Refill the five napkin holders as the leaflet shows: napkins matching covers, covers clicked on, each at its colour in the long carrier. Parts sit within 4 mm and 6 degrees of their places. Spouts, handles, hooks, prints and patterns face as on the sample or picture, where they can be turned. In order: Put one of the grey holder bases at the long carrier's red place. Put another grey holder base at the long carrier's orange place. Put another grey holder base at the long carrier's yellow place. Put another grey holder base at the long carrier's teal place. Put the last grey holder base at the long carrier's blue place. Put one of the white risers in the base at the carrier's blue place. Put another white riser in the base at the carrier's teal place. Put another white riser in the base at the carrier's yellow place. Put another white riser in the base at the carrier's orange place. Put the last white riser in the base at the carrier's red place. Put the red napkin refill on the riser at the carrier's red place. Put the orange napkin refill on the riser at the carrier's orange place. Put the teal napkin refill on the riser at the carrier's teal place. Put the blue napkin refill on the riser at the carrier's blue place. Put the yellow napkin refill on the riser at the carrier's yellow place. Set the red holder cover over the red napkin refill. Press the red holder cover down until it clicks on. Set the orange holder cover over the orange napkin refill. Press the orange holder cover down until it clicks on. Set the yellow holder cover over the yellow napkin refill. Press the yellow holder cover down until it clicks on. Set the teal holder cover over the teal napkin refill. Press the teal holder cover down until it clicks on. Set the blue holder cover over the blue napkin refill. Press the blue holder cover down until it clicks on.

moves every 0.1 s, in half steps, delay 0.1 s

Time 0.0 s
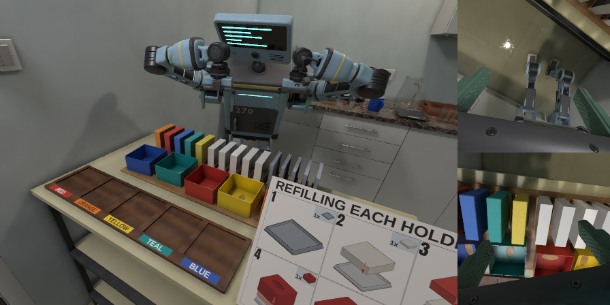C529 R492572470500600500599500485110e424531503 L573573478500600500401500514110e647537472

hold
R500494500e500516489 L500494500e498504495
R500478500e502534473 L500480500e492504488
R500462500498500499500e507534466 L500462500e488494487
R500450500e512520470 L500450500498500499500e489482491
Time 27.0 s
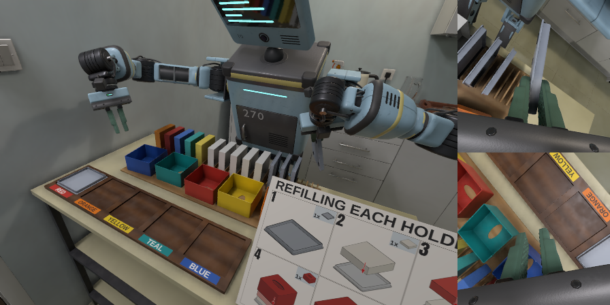C529 R419575412529592473417510445016e409542502 L576573409530576557594468493012e634547368

R585470461488530476500 L500500500473430448500
R585468461487530478500 L500500500474432451500
R583470460487532478500 L500500500480446459500
R579472459487530478500e500494494 L498498499484460470500
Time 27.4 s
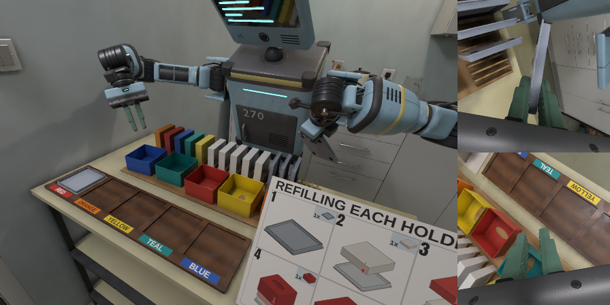C529 R437568404536583458409521464016e409542501 L576573409530576558568441544012e635542369

R568486460489528478500 L484496498491474484500
R554502462491526479500 L468492494498482495500
R535518467491520484500 L441488487503476499500
R519520473492514488500 L414482483504468500500e454486486
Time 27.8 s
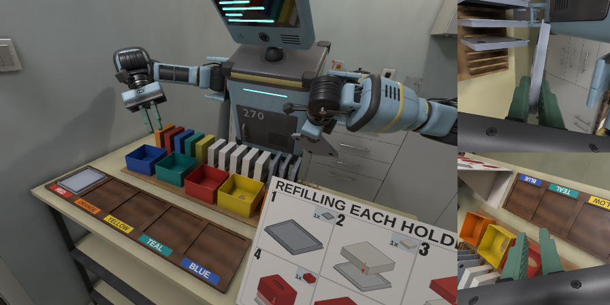C529 R451567395538574444407533480016e409542498 L571572408526576559551437559012e633539368

R509514484496508494500 L400478481504464500500
R502506494499504497500 L396478480504462501500
L395478477504460501500
L393478476504458500500
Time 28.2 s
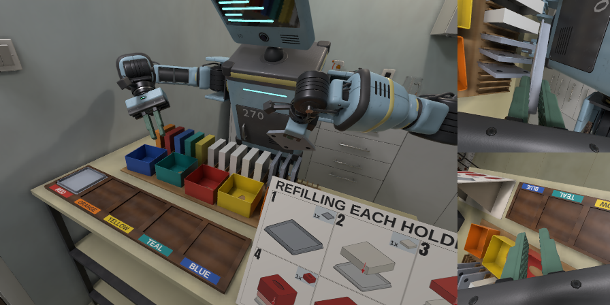C529 R453569392537571440408536485016e409544497 L550568403509574566533435568012e622537365

L393480476504460500500e447486494
L393486476504460501500e448484496
L394496474502460501500e449492497
L394504474503460499500e447498498
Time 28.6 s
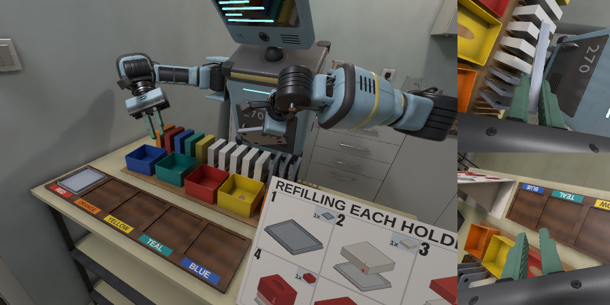C529 R453569392537571440408536485016e409544498 L527564398490572568512433573012e611534364

L394506474504460500500e446498500
L395506473504460501500e452498502
L395510471504458501500e449498503
L395508473502460501500
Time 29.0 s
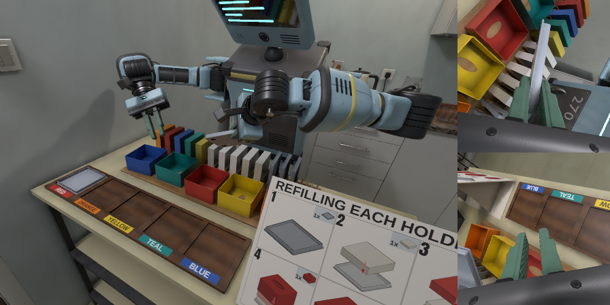C529 R453569392537571440408536485016e409544497 L505566392471571564490431572012e599534364

L399508472503462499500
L405504475503462499500
L416502477504466501500
L430500481502472501500
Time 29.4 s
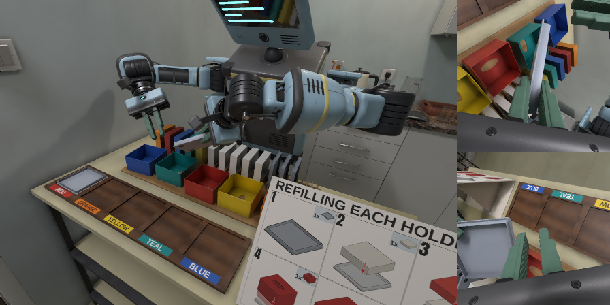C529 R453569392537571440408536485016e409544497 L484567387454570555470430564012e586533365

L456500487502482501500
L477498493500492500500
hold
L498500499
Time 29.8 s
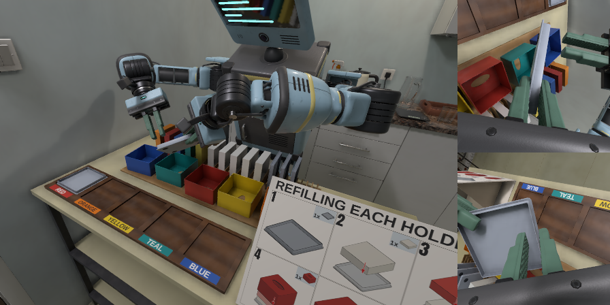C529 R453569392537571440408536485016e409544497 L475567384448569550463429560012e580533367

hold
hold
R502506494502500501500
R507514488506498502500
R510522480508498501500
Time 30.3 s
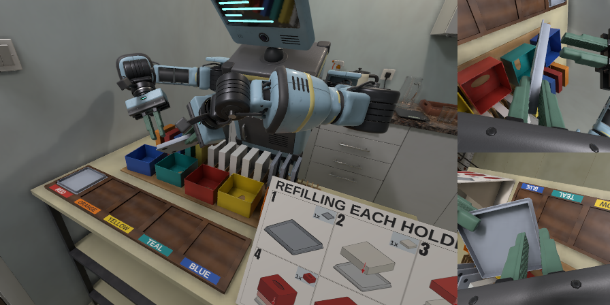C529 R453570391537572441408535485016e410544497 L475567384449570550463429560012e579533367

R512526477506498500500
R513524479
R510518485502500501500
R506510491
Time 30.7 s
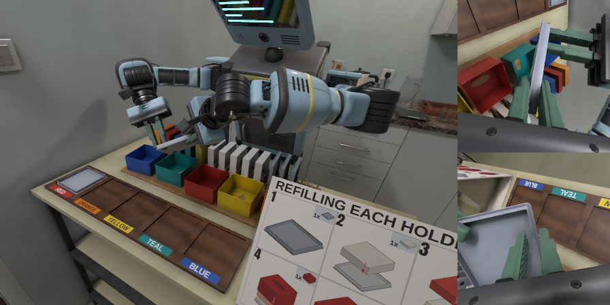C529 R455575387538574444408536485016e410545491 L475567384449569550463429560012e579533367

R501504496
hold
R500500500500500500484
hold
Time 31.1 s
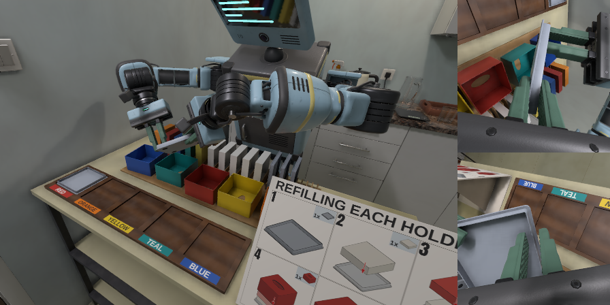C529 R456576386537574445408535485015e411545489 L475567384449569550463429560012e579533367

hold
hold
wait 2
L500500500499498502510
hold
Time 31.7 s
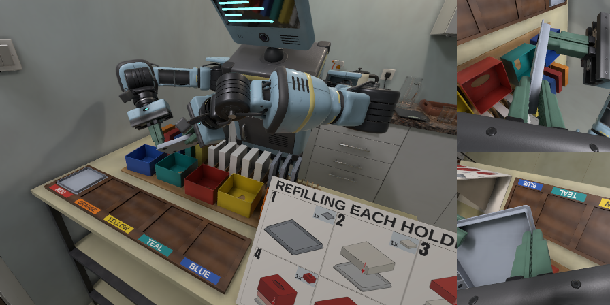C529 R456576386537575445408535485001e411545489 L475567384449570550463429560012e579533367

L500500500500500500500
hold
L503496497e502492501
L509488493e511488500
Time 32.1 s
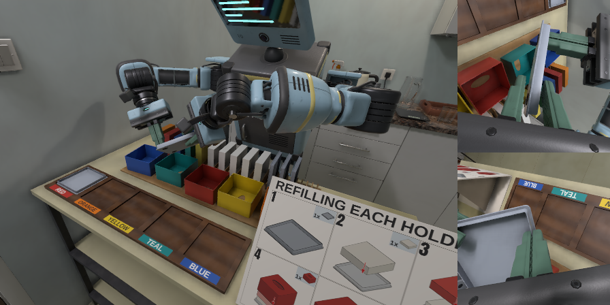C529 R456576386537574445408535485001e411545489 L475567384448569550463429560022e580533367

L522474483e514486497
L534464475501500498500e523482496
L551464480500500494500
L570482498500498483500
